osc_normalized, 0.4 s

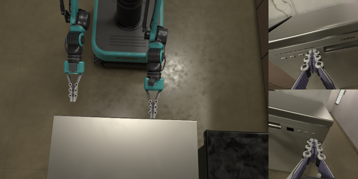R 759 -234 796, 93 0 -38, 0 -100 0, 0. L 818 118 787, 93 0 -37, 0 -100 0, 0. Camera 1224 -13 2239, -34 3 -94, -3 100 4

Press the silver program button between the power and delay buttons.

[0.000, 0.000, 0.000, 0.000, 0.000, 0.000, 0.98, -0.078, 0.312, -0.098, 0.000, 0.000, 0.000, 1.00]
